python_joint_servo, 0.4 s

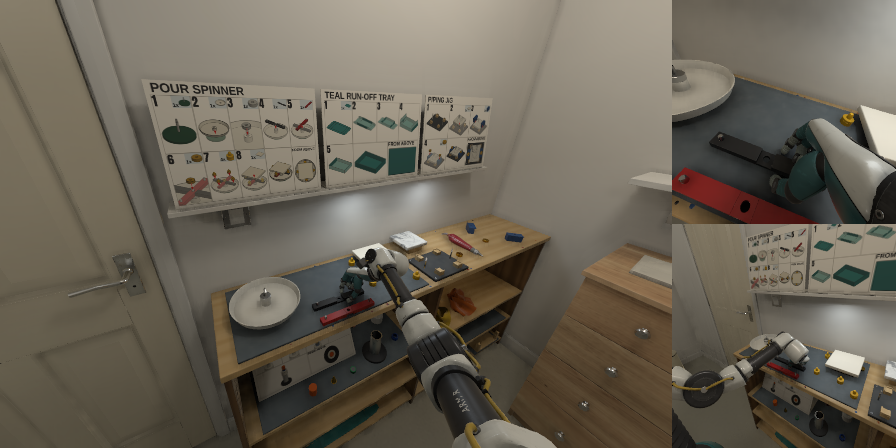R joints 39 41 58 62 -67 -6, 578 -500 23, 8 43 -90, 98 -18 0, 21, tips 15 22 124, 15 72 125, 6 43 75, -10 40 67, -21 39 60. Torso joints 345. Base. Head -38 24. Camera 84 -62 618, 71 -55 -44, -61 -79 2
arm.servo_j([0.682, 0.717, 1.004, 1.081, -1.172, -0.098])
arm.gripper.move(0.021)
arm.move_thumb(0.015, 0.022, 0.124)
arm.move_index(0.015, 0.072, 0.125)
arm.move_middle(0.006, 0.043, 0.075)
arm.move_ring(-0.010, 0.040, 0.067)
arm.move_little(-0.021, 0.039, 0.060)
torso.move(0.345)
base.move(0.000, 0.000, 0.000)
head.move(-0.655, 0.419)

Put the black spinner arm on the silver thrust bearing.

arm.servo_j([0.685, 0.714, 1.001, 1.078, -1.172, -0.098])
arm.gripper.move(0.016)
arm.move_thumb(0.015, 0.026, 0.124)
arm.move_index(0.015, 0.069, 0.125)
arm.move_middle(0.006, 0.043, 0.074)
arm.move_ring(-0.010, 0.041, 0.066)
